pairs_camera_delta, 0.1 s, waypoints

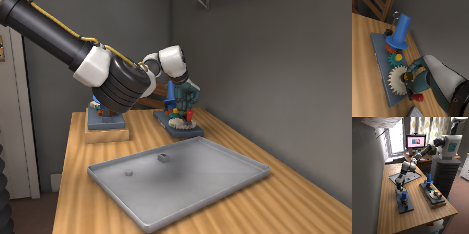R 27 -23 1006, -1 96 28, 49 -25 84, 20, tips 14 30 124, 23 65 125, 7 65 125, -10 41 58, -21 41 53. Base. Camera 354, 4 -96 -29

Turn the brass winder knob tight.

position x=+0 y=-2 z=+1 rotation rx=-1.1 ry=+23.2 rz=+7.2 grip=-15 thumb thumb_x=+5 thumb_y=+35 thumb_z=-16 index index_x=-2 index_y=-19 index_z=-7 middle middle_x=-1 middle_y=-18 middle_z=-8 ring ring_x=+0 ring_y=+0 ring_z=+0 little little_x=+0 little_y=+1 little_z=-1 | base forward=+0 left=+0 turn_left=+0.0
